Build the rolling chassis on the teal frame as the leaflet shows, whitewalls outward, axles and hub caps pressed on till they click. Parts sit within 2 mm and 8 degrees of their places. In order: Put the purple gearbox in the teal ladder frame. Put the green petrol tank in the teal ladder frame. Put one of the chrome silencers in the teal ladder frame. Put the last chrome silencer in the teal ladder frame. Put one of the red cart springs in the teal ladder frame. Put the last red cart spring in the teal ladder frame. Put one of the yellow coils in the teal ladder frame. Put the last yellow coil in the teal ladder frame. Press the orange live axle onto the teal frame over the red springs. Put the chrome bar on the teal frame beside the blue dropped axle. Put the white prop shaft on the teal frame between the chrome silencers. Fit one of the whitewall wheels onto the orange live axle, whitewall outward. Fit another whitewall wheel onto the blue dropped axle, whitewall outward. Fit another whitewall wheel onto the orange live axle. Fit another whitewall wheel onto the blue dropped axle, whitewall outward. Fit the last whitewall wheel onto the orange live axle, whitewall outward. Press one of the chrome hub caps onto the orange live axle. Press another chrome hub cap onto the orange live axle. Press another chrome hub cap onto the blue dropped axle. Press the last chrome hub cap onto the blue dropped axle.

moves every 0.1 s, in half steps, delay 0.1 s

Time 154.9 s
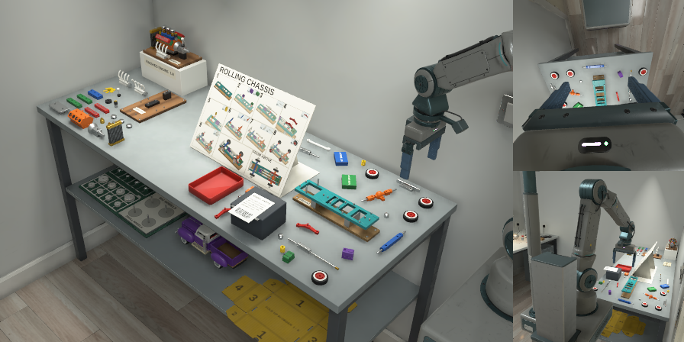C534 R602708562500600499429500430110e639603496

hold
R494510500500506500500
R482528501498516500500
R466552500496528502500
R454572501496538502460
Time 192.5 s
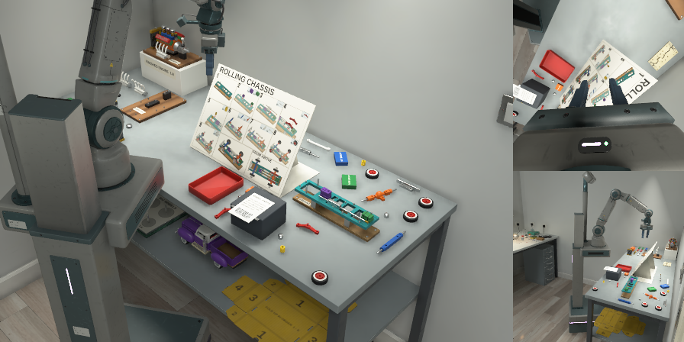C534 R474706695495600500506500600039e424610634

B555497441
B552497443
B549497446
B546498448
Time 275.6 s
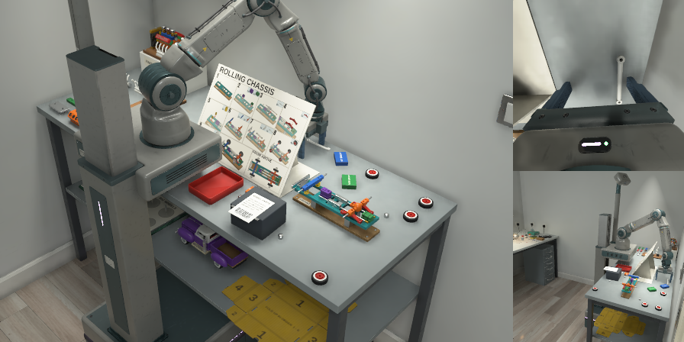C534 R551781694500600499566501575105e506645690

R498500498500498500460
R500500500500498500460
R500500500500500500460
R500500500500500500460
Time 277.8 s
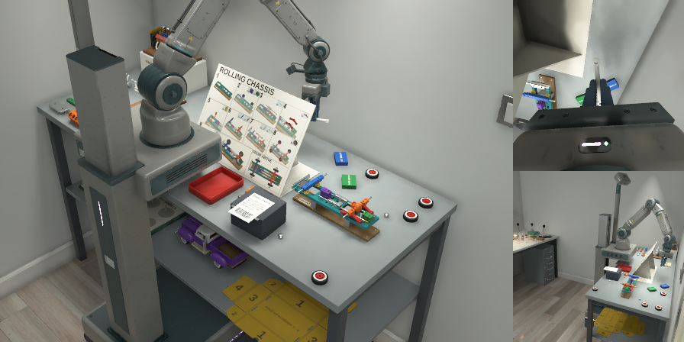C534 R551741684501599488547510588007e485623684

R507418480508522498500
R505418480508522498500
R507418480508522498500
R511420481508522500500
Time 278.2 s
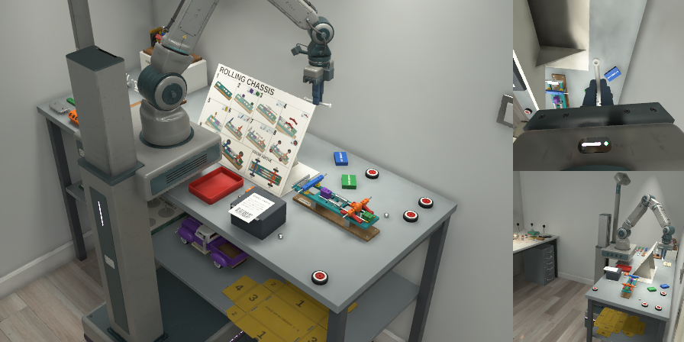C534 R553724680501600493560504580007e478616677

R524428471506520500500
R542442460506516500500
R569468444504510500500
R586494429
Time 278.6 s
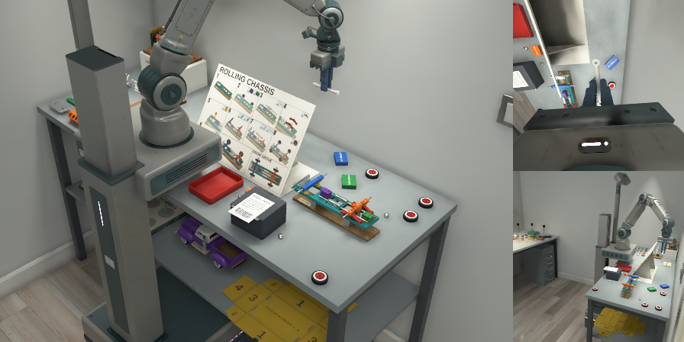C534 R561711672501600498569501572007e480616672

R579522410
R556542397
R522560391
R498574394502500500500
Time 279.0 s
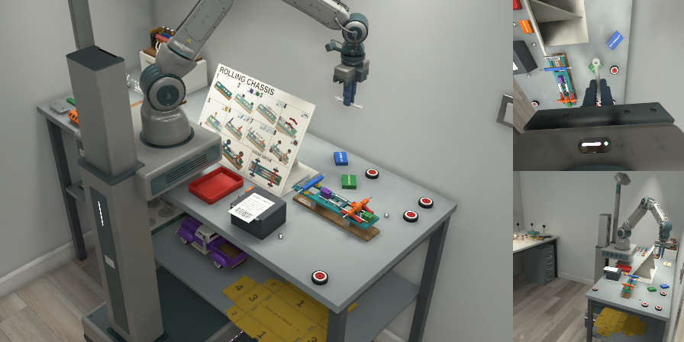C534 R573719651500600498569502572007e494624667

R484580397
R480580395
R478578397
R476578396
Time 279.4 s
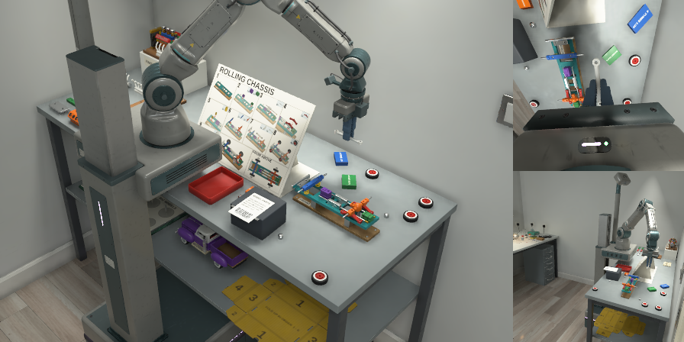C534 R570736629499600499569501572007e501628657

R478578399
R478576401
R483568415
R486556433
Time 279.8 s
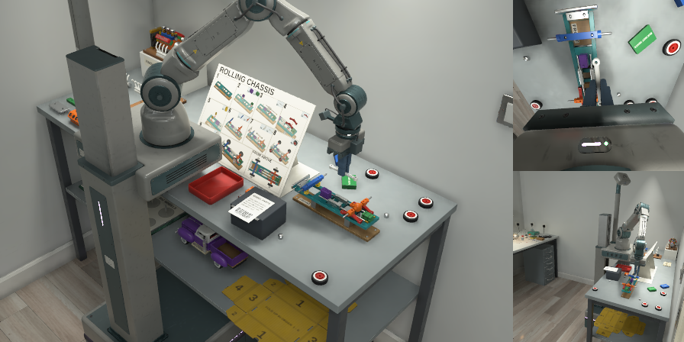C534 R565752609499600499569501572007e508636645

R490546459
R495534482
R498520496
hold
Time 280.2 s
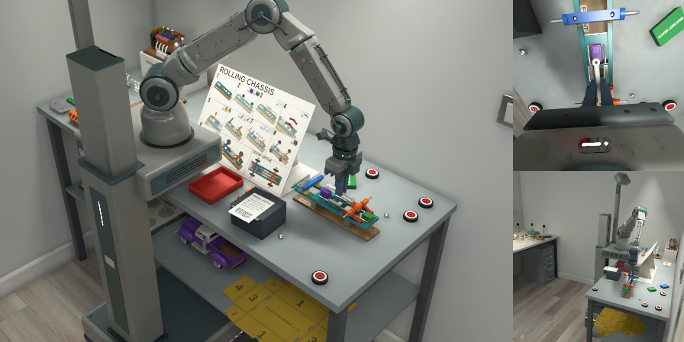C534 R564760603500600499569501572007e511640641

R500500500
hold
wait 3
R500504502502502500500
R500508502
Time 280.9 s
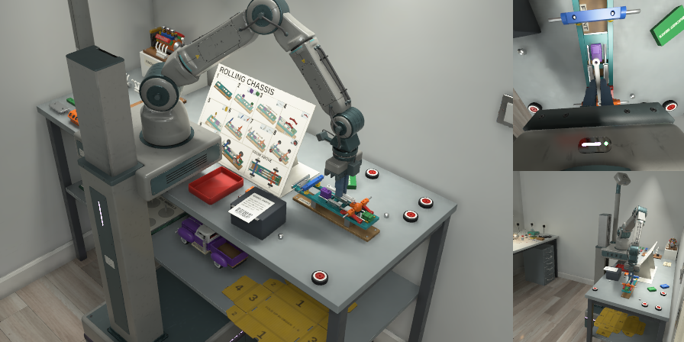C534 R564760603500600499570501572007e511640640

R500510502502502502500
R500508500
R500508500500500500500
R500508500
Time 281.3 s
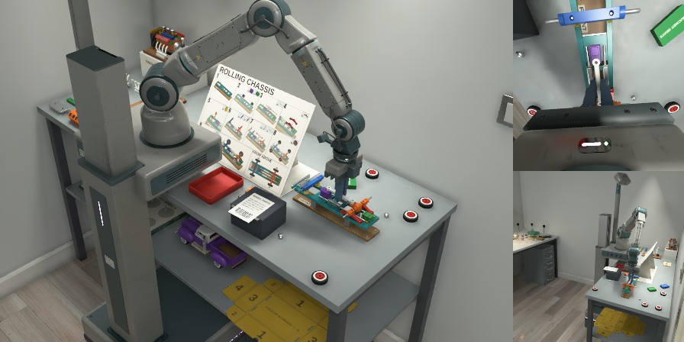C534 R564762603499600500570501571007e512642640

R500506500
hold
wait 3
R500502500500500500513
hold
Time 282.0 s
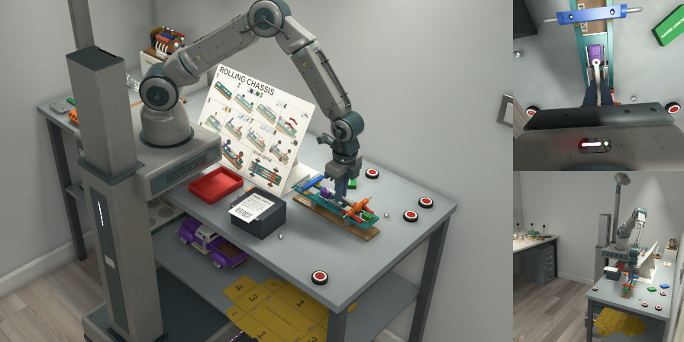C534 R564763603499600500570501571007e512642640

hold
hold
hold
hold
R500480500
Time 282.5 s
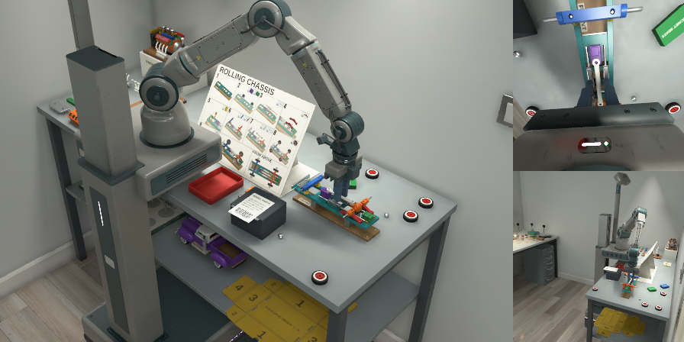C534 R564763603499600500570501571020e512642640

R498460496500498502500
R488454469495482510500
R479466439491464520540
R473482412490450529540
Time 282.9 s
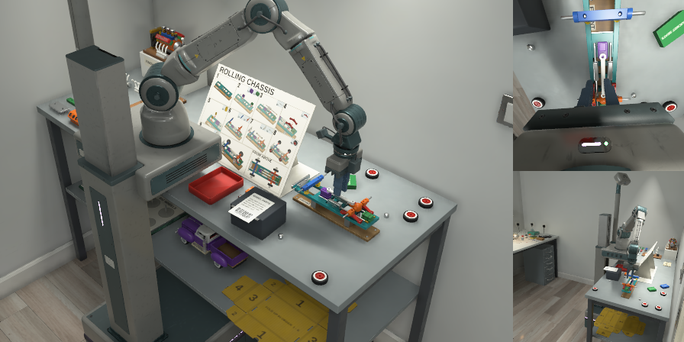C534 R562755597493600496560508579038e511640639

R466496396492442536533
R462506390496438540500
R462512390499438544500
R464520390501440544500
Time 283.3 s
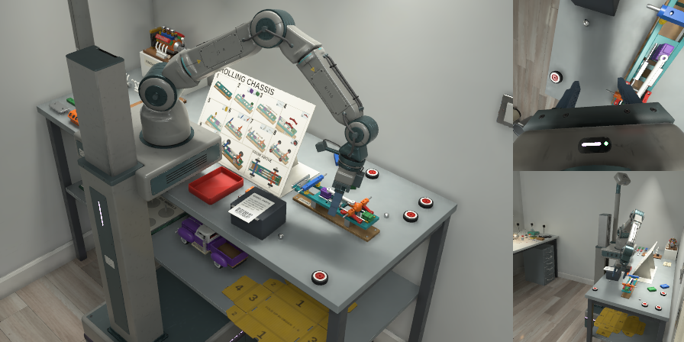C534 R555755575469594484517521596071e516650630

R464528390501440544500
R464536392505442546500
R466542396507446546500
R471542408510456543500
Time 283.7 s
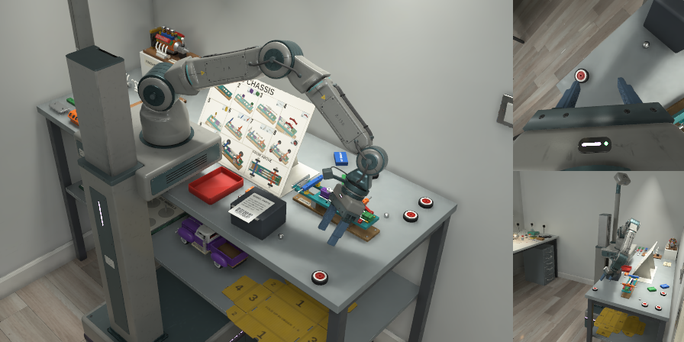C534 R548763552449581471469515594071e521669619

R476534425510464537500
R483524447508474527500
R488516465505484516500
R495506482502492508500
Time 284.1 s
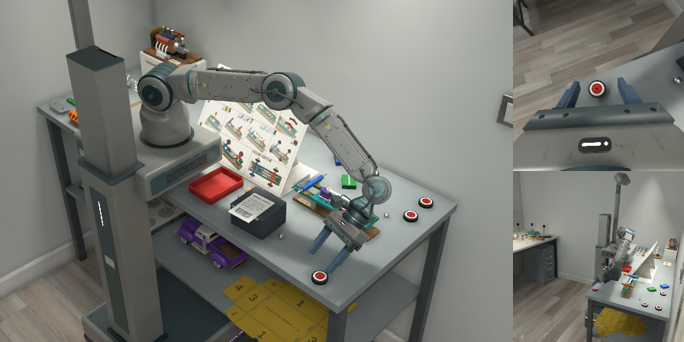C534 R544768540439571464450500586071e521683611

hold
hold
R500500502
hold
hold
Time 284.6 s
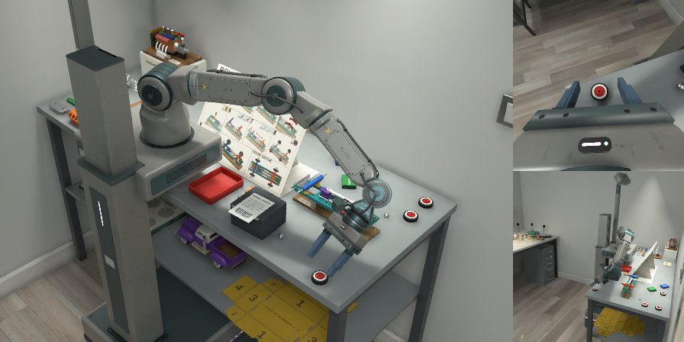C534 R544768539439570464449500586071e521684611

hold
R500516500
R500532500
R498544500
R498542500
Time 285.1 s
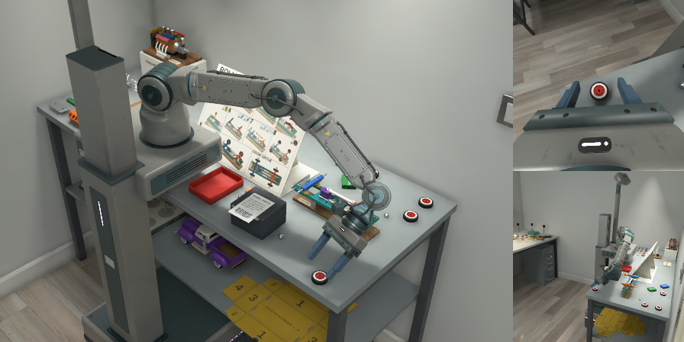C534 R544773539439570464449500586071e522688610

R498536500
R500524500
R500512500
R500504500
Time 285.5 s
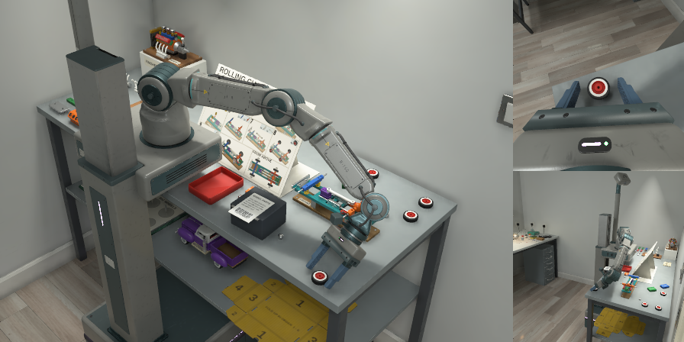C534 R544779539439570464449500586071e522693609

hold
R500500500500500500461
hold
hold
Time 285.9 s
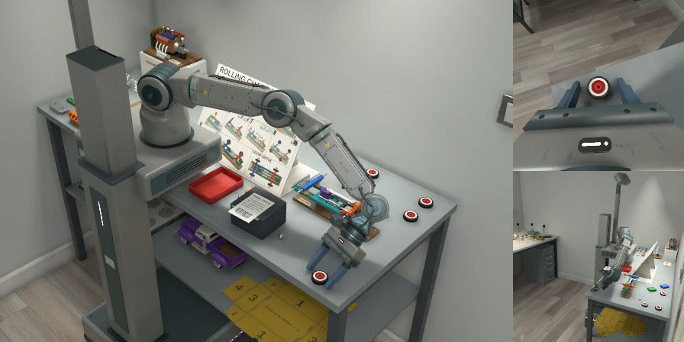C534 R544780539439570464449500586042e522693609

hold
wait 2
R500480500500500498500
R502460504504500496500
R507456516517500487500
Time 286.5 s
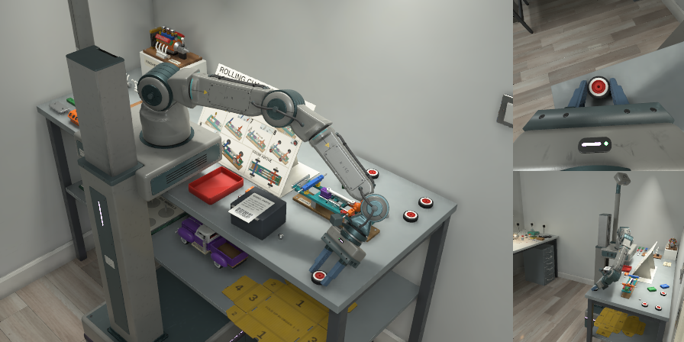C534 R544777539439571464449500586042e521688610

R510470531529502478500
R514480541540504470500
R515488547544504466500
R517490549546502465500
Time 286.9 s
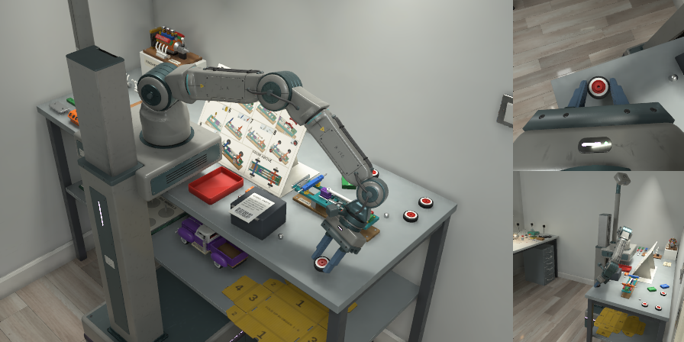C534 R546771546452586483449489586042e516673605

R519490549544502462500
R519488549544502460500
R519486549544502458500
R519486547542502458500
